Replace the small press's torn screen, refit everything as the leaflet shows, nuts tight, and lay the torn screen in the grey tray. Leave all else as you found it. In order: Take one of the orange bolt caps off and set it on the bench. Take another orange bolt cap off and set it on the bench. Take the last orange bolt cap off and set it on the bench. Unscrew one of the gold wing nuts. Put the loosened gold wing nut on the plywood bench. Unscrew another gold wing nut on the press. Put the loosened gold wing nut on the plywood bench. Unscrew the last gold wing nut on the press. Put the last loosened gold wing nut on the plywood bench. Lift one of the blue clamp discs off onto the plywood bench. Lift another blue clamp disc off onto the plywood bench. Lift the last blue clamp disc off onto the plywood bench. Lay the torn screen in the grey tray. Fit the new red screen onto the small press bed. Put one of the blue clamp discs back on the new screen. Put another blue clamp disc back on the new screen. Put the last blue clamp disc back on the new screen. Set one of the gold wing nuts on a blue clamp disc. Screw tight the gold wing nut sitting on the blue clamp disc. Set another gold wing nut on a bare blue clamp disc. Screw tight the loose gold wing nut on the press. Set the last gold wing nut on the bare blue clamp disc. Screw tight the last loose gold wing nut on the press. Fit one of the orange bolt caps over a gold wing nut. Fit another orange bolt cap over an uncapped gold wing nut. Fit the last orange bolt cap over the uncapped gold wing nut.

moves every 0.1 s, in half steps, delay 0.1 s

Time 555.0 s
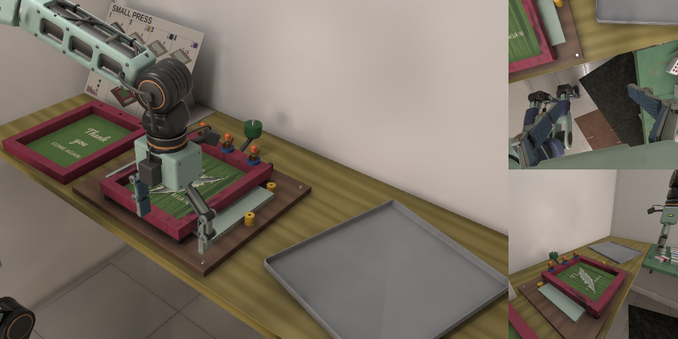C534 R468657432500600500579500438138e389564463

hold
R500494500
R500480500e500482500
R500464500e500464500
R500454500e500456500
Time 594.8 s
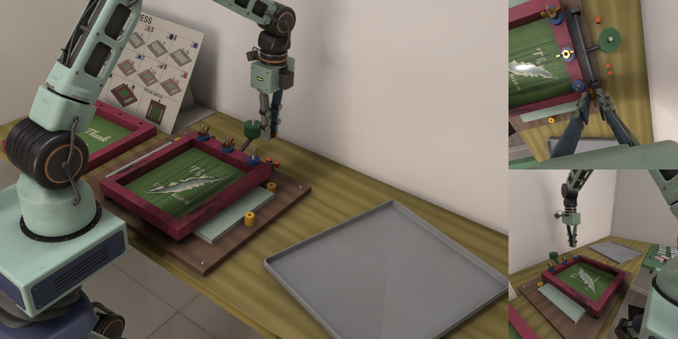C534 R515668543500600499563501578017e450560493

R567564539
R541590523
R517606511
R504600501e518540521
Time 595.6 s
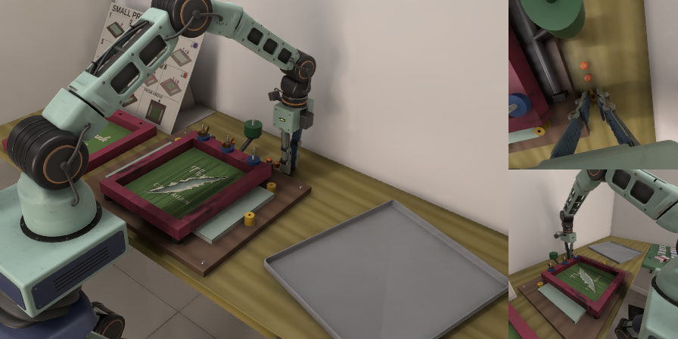C534 R527699550500600500563500578017e466583506

hold
hold
hold
R498500499500500500514
hold
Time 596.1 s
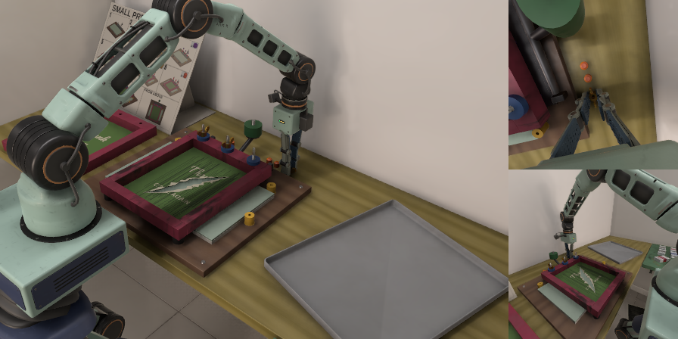C534 R527699550500600500563500578017e466583506

R500500500
hold
R500490500
R500468500
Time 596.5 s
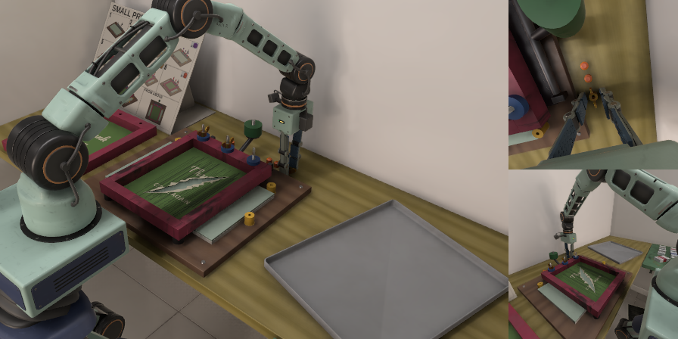C534 R527699550500600500563500578031e466583506

R500438500
R500410500
R496396499
R492394499
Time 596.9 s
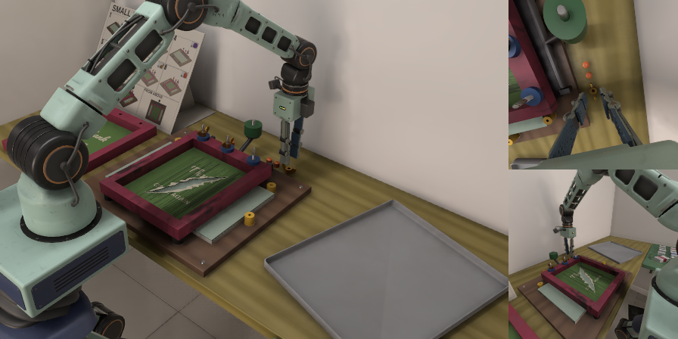C534 R527687550500600500563500578031e464577503

R477412500499514502500
R455446501499540502500
R434474502500562500500e440460502
R417490500500574500500e430460505
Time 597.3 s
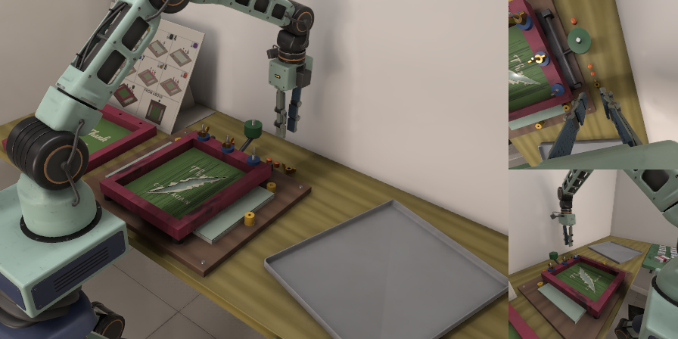C534 R522669550500600500573500568031e457568500

R411498500500578500500
R411502500499578502500
R411502500499578502500
R417506500499578502500
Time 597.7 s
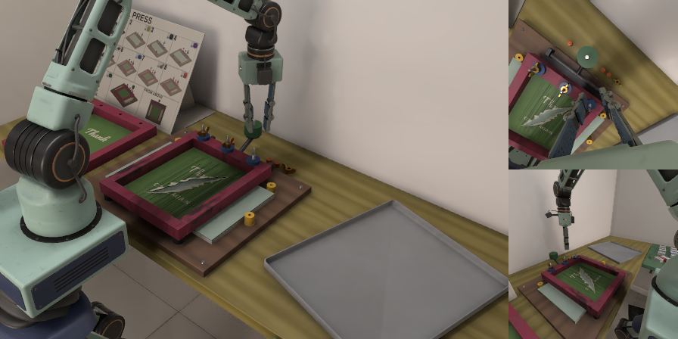C534 R503668550500600501598500518031e441559499

R430518500499566502500
R451534501499542502500
R470546500499522502500
R487552500
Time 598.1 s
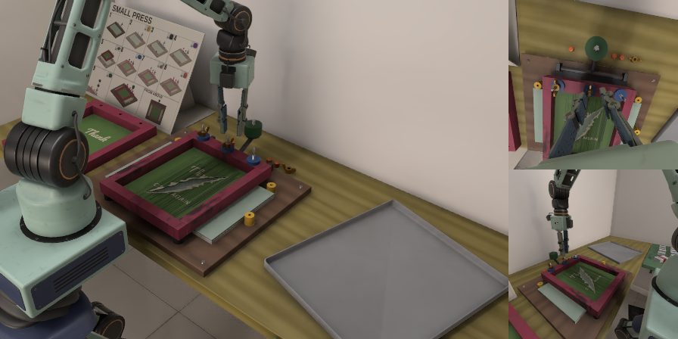C534 R488671550500600500596500472031e432556499

R496544501500502500500
R500524500
R500508500500500500478
R500502500500498500500
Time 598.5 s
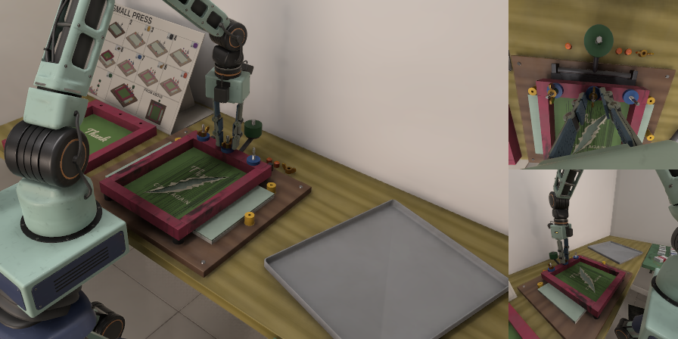C534 R486680550500600500595500468031e433559502

hold
hold
hold
hold
